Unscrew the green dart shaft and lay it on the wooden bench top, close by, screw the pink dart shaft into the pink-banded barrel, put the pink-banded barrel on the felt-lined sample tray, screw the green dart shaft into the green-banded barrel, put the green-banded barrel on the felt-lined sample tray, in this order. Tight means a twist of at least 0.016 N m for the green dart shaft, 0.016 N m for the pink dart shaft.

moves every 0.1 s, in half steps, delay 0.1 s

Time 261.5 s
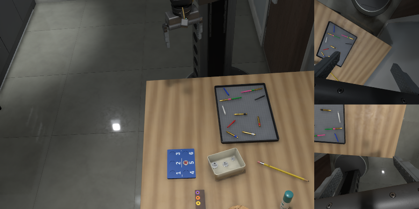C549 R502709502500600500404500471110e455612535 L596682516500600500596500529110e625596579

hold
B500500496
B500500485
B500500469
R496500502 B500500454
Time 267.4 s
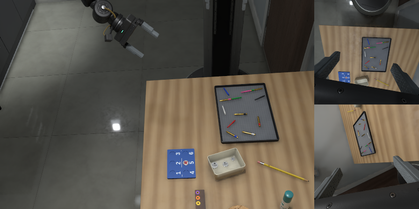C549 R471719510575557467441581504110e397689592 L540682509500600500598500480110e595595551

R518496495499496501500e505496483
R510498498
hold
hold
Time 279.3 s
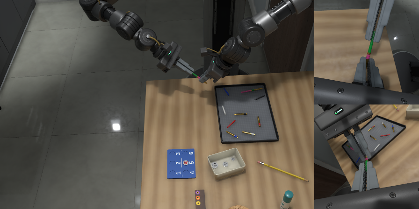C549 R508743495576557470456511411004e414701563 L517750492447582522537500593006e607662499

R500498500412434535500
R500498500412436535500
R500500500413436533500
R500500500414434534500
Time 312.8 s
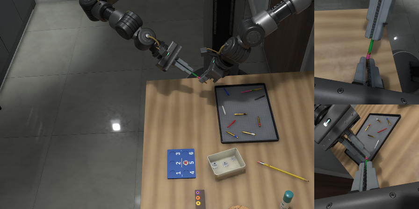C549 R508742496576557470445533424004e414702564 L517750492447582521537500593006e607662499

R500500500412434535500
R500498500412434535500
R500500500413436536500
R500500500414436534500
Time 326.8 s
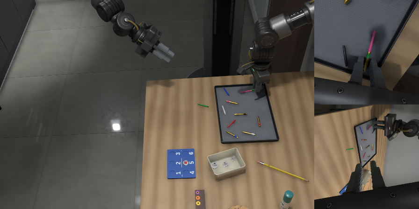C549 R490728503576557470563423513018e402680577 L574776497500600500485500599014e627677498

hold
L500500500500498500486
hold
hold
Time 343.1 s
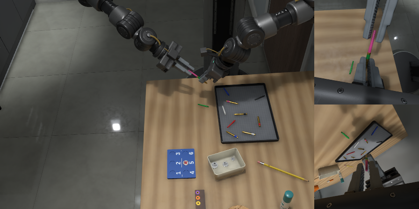C549 R508742495576558470556466576013e414682559 L517750492447582521537500593006e612676497

R500500500586564466500
R500498500586564466500
R500500500587566467500
R501500501587564467500e499512504
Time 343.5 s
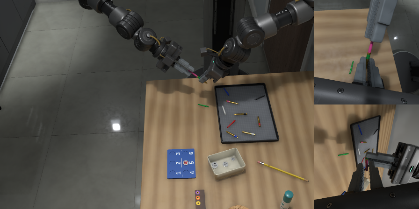C549 R508742495576557469562422509013e413685560 L517750492447582521537500593006e612676497

R501500501586564466500
R500500500586564466500
R500500500587564467500e499514504
R500500500587566467500
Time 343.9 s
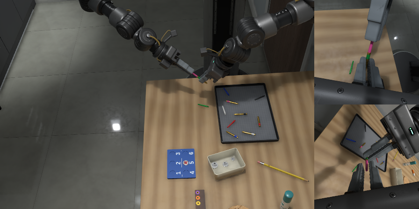C549 R508742495576557469528429436013e413689561 L517750492447582521537500593006e612676497

R501498499586564466500
R501500501586564466500e500512503
R500500500588566465500
R500500500587564467500
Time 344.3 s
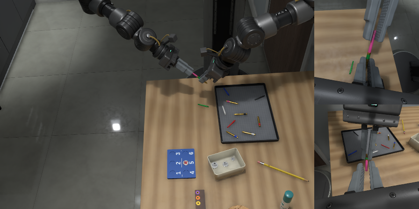C549 R508742495576557469475482405013e413692562 L517750492447582521537500593006e612676497

R501500501587564467500
R500498500586564466500
R500500500586566466500e500512503
R500500500586566466500
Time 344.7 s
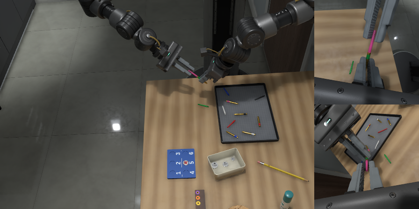C549 R508742495576557470439547436013e413696562 L517750492447582521537500593006e612676497

R500498500580560469500
R501500501552538480500
hold
R500500500504502498500
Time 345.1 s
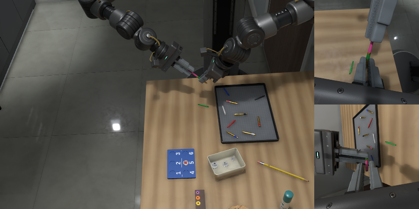C549 R508742495576558469437577488013e414698563 L517750492447582521537500593006e612676497

R500498500500500500488
hold
R500500500
hold
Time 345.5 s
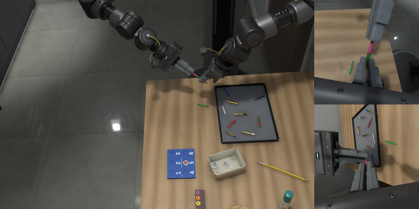C549 R508742495576558469437577489004e414698563 L517750492447582521537500593006e612676497

R500500500493496502500
R500500500465474514500
R500500500433448527500
R500500500416436533500e497480497
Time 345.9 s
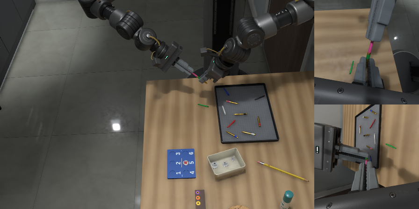C549 R508742495576557469435569467004e413698563 L517750492447582521537500593006e612676497

R500500500414436534500
R500498500414436534500
R500498500414436534500
R500500500413436533500e497484500
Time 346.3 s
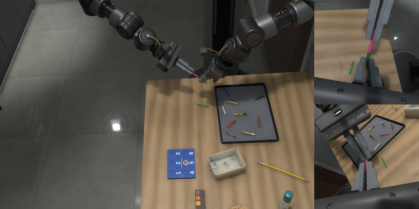C549 R508742495576557470455514412004e413694562 L517750492447582521537500593006e612676497

R500500500413436533500
R500500500414436534500
R501500501414436534500
R501500501413436536500e499482499
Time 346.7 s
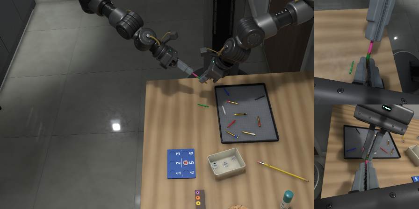C549 R508742495576557470503450414004e413691562 L517750492447582521537500593006e612676497

R500500500413436533500
R500500500414436534500e500480497
R500500500414434534500
R500500500414436534500
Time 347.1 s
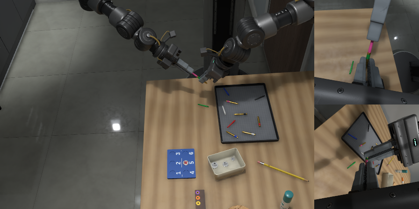C549 R508742495576557469550418472004e413688561 L517750492447582521537500593006e612676497

R500500500413436533500
R500500500413436533500e501482496
R500498500413434536500
R501498501413434536500
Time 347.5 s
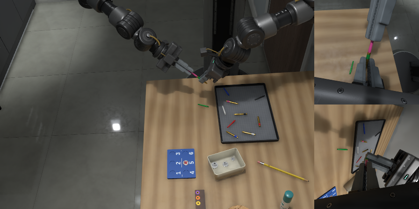C549 R508742495576557469564440548004e413684560 L517750492447582521537500593006e612676497

R501498501412434535500
R500500500413434533500e503482494
R500500500413434533500
R500500500412434535500
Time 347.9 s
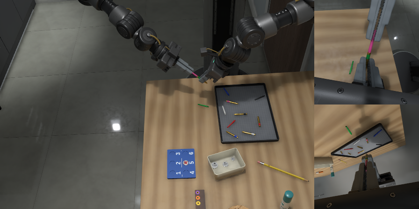C549 R508742495576557470536502593004e414680559 L517750492447582521537500593006e612676497

R501500501414436534500
R500500500414436534500e507478493
R500500500420440531510
R500500500450462521509
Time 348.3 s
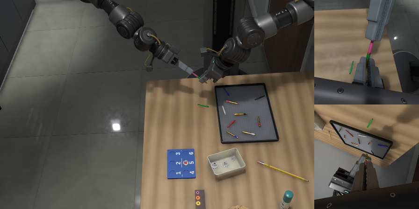C549 R508742495576557469485562577004e415677558 L517750492447582521537500593006e612676497

hold
hold
R500500500500500500500
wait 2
R501500501536526485500
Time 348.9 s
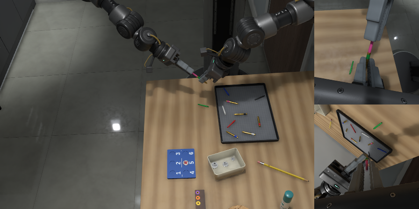C549 R508742495576557469473571565013e415675558 L517750492447582521537500593006e612676497

R501500501572552472500
R499500501587564467500
R500498500586564466500e496512504
R500500500586566466500
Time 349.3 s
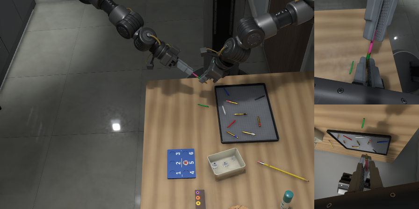C549 R508742495576557470513532594013e414678559 L517750492447582521537500593006e612676497

R500500500587566467500
R500502500587566467500
R500498500587566467500
R500500500587566464500
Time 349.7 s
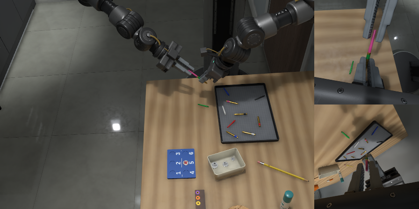C549 R508742495576558469556467576013e414681559 L517750492447582521537500593006e612676497

R500500500587566464500e499512501
R500500500587564467500
R501498501586564468500
R501498501586564466500
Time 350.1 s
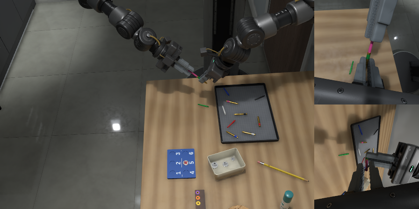C549 R508742495576557470562422508013e413684560 L517750492447582521537500593006e612676497

R500500500586564466500
R500500500586564466500
R500500500587566467500e499512504
R501500501587564467500
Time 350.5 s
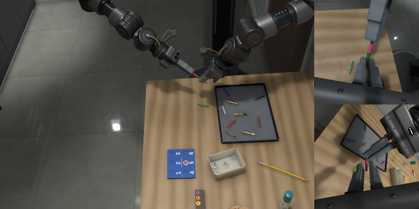C549 R508742495576557470528429435013e413689561 L517750492447582521537500593006e612676497

R503498500584564467500
R501500501587566467500
R500500500588566465500e500512503
R500500500587566464500
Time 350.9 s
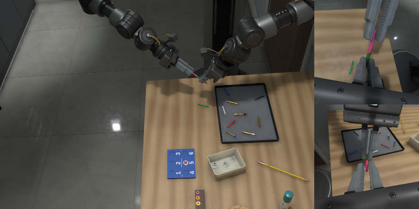C549 R508742495576558469475482405013e413692562 L517750492447582521537500593006e612676497

R500500500586564466500
R500500500586564466500
R500500500588566465500e501512501
R500500500586564466500
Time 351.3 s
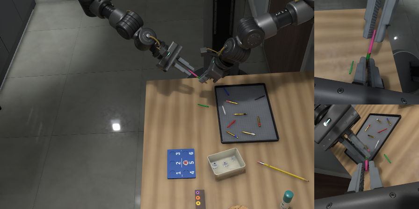C549 R508742495576557469439547437013e413696563 L517750492447582521537500593006e612676497

R500498500580560469500
R500500500552538480500
hold
hold
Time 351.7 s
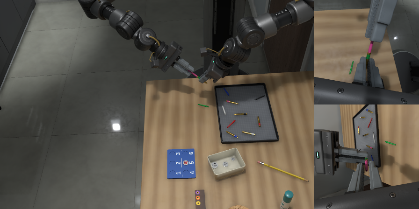C549 R508742495576558470437577488013e414698563 L517750492447582521537500593006e612676497

R500498500500500500488
hold
hold
hold
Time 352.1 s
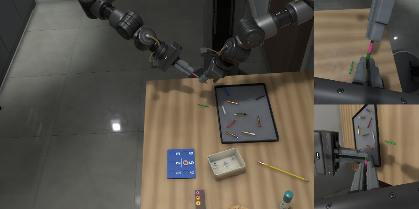C549 R508742495576558470437577489004e414698563 L517750492447582521537500593006e612676497

R500500500493496502500
R500500500465474514500
R500500500433450527500e498482496
R501500501416438533500
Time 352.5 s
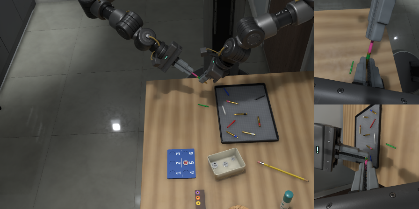C549 R508742495576557470435569468004e413698563 L517750492447582521537500593006e612676497

R501500501412434535500
R500500500413434536500
R500498500414436534500
R500500500413434533500e500478494
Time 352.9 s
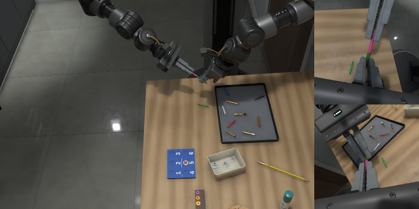C549 R508742495576557470454514412004e413694562 L517750492447582521537500593006e612676497

R500500500413436533500
R500500500413436536500
R501500501413436536500
R500500500413434536500
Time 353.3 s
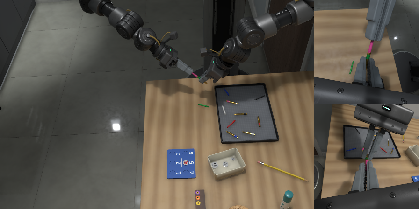C549 R508742495576557469503450414004e413691562 L517750492447582521537500593006e612676497

R500500500413434533500
R500500500413434533500e500478497
R500500500413436533500
R501500501413436536500
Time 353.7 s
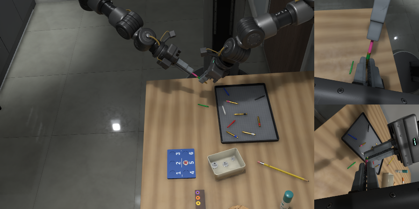C549 R508742495576557470550418472004e413687561 L517750492447582521537500593006e612676497

R501500501413436536500
R500500500413434536500
R500500500413434533500
R500500500413434533500e503480494
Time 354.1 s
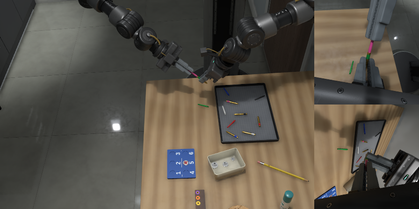C549 R508742495576558470565441548004e413684560 L517750492447582521537500593006e612676497

R500500500412434535500
R500498500414436534500
R501498501414434534500
R500500500414436534500
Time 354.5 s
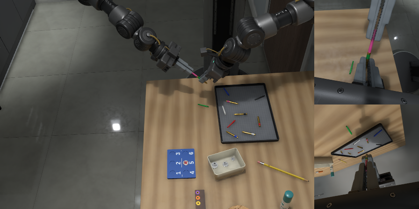C549 R508742495576557469536501593004e414680559 L517750492447582521537500593006e612676497

R500500500413434533500e507478493
R500500500413434533500
R500500500419440533510
R501502501450462521509
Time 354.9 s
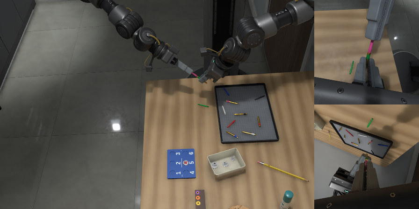C549 R508742495576557470485561578004e415676558 L517750492447582521537500593006e612676497

R500500500480486509500
hold
R500500500500500500500
hold
hold
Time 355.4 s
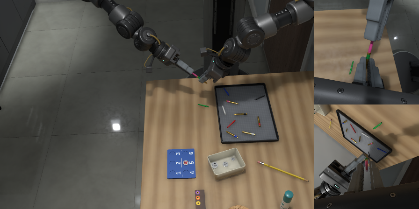C549 R508742495576557469472571565014e415675558 L517750492447582521537500593006e612676497

hold
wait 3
R501498501535526486500
R501498501572552472500
R499500501586564466500
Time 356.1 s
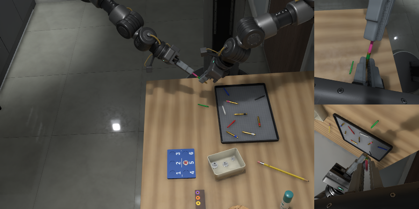C549 R508742495576557470486560578013e415676558 L517750492447582521537500593006e612676497

R497500500587566467500e494516506
R500500500587566467500
R503500500586564466500e499510501
R501500501586566466500
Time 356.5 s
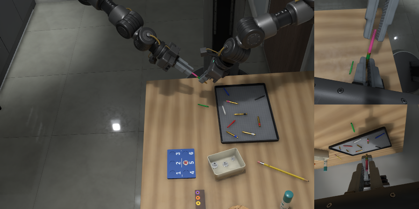C549 R508742495576557470538499593013e414680559 L517750492447582521537500593006e612676497

R500498500584564467500
R500500500586564466500
R499500499588566465500
R500500500587566467500
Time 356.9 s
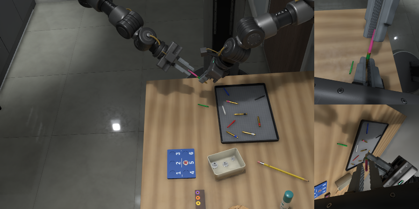C549 R508742495576557470564439546013e413683560 L517750492447582521537500593006e612676497

R500498500584564467500e500512500
R501500501586564466500
R500498500586564466500
R500500500587564467500
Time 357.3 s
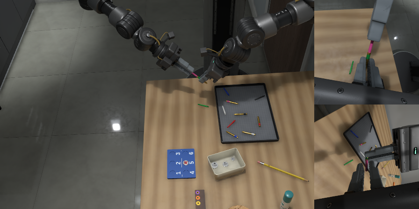C549 R508742495576557469549418470013e413687561 L517750492447582521537500593006e612676497

R500500500587566467500e500514503
R501500501586566466500
R501498501586564466500
R501500501586564466500e500514503
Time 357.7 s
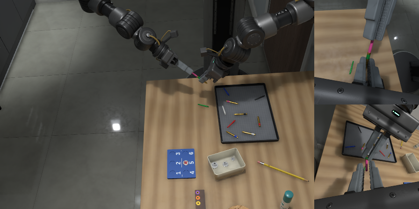C549 R508742495576557469501451413013e413690562 L517750492447582521537500593006e612676497

R500500500586564466500
R500500500587564467500
R500500500587564467500
R501500499587566467500e501512501
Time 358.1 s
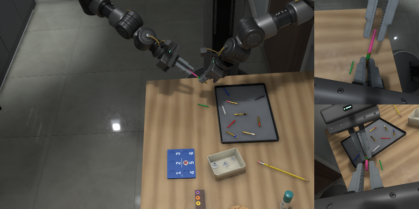C549 R508742495576558470453516413013e413694562 L517750492447582521537500593006e612676497

R500500500586564466500
R500498500586564466500
R501500501580560469500
R501500501550538479500e500506503
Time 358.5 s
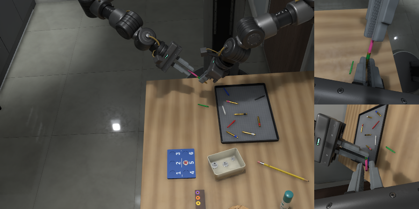C549 R508742495576557470435570470013e413697563 L517750492447582521537500593006e612676497

R500502500518514493500
R499498499
R500500500500500500487
hold
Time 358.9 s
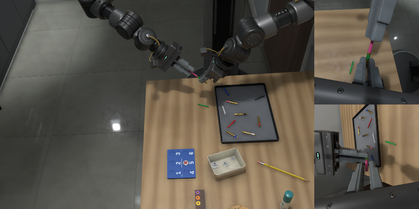C549 R508742495576557469437577488013e413698563 L517750492447582521537500593006e612676497

hold
hold
R501500501494496503500
R501500501465474514500
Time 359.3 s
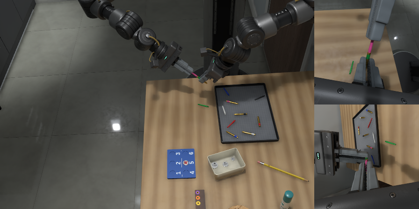C549 R508742495576557469437577488004e413698563 L517750492447582521537500593006e612676497

R500500500433450527500
R500500500417436534500
R500500500414436534500e498480496
R500500500414436534500
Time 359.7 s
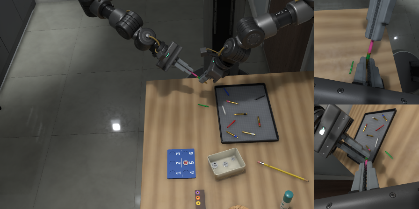C549 R508742495576557470440545434004e413696563 L517750492447582521537500593006e612676497

R500500500414436534500
R500500500413434536500
R500500500413434533500
R500500500412434535500e500476494
